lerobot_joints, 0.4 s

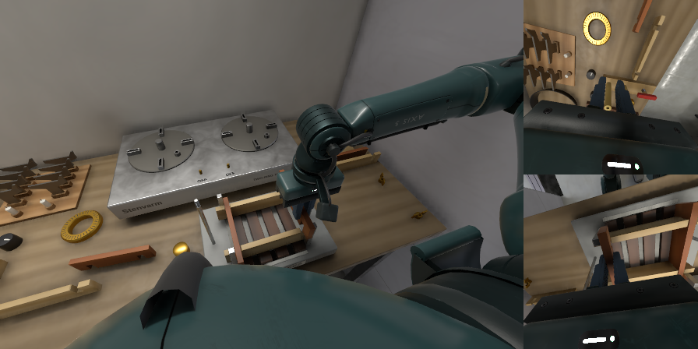R joints 103 54 -110 137 -91 78 -97, 302 -179 935, 0 0 -100, 0 100 0, 11. L joints 117 70 -109 91 99 -96 -70, 450 431 1037, 0 1 -100, -100 1 0, 18. Torso joints 390. Base. Head -18 48. Camera 104 -24 1316, 64 -21 -74, -31 -95 0
{"right_j1.pos": 103.3, "right_j2.pos": 53.5, "right_j3.pos": -109.6, "right_j4.pos": 137.4, "right_j5.pos": -90.9, "right_j6.pos": 78.4, "right_j7.pos": -97.2, "right_grip.pos": 10, "left_j1.pos": 116.5, "left_j2.pos": 70.1, "left_j3.pos": -109.5, "left_j4.pos": 91.3, "left_j5.pos": 98.6, "left_j6.pos": -95.6, "left_j7.pos": -70.2, "left_grip.pos": 17, "t1.pos": 390.0, "forward.pos": 0.0, "left.pos": 0.0, "turn_left.pos": 0.0, "pan.pos": -18.0, "tilt.pos": 47.9}

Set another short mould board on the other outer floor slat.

{"right_j1.pos": 102.3, "right_j2.pos": 53.7, "right_j3.pos": -110.3, "right_j4.pos": 137.3, "right_j5.pos": -92.5, "right_j6.pos": 77.8, "right_j7.pos": -97.2, "right_grip.pos": 0, "left_j1.pos": 116.5, "left_j2.pos": 70.1, "left_j3.pos": -109.5, "left_j4.pos": 91.3, "left_j5.pos": 98.6, "left_j6.pos": -95.6, "left_j7.pos": -70.2, "left_grip.pos": 17, "t1.pos": 390.0, "forward.pos": 0.0, "left.pos": 0.0, "turn_left.pos": 0.0, "pan.pos": -18.0, "tilt.pos": 47.9}
